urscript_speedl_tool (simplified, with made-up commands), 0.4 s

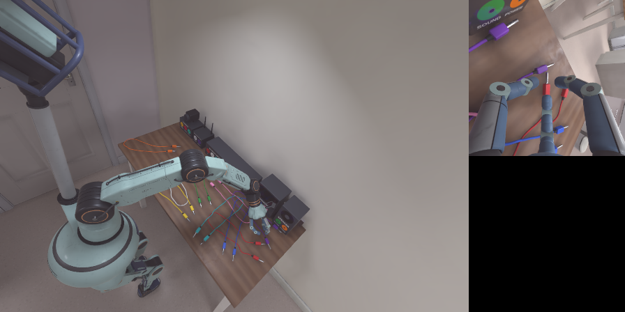R 336 1023 465, 42 72 -56, -45 -38 -81, 29, tips 0 -23 146, 20 11 147, -20 11 147. Base. Camera 1889, 13 72 68, 98 -18 0

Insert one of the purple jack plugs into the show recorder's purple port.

speedl(in_tool([-0.028, -0.018, 0.041, -0.14, -0.15, 0.34]), a=5)
rq_move(202)
set_thumb([0.000, 0.000, 0.000])
set_index([0.000, 0.000, 0.000])
set_middle([0.000, 0.000, 0.000])
set_base([0.000, 0.000, 0.000])
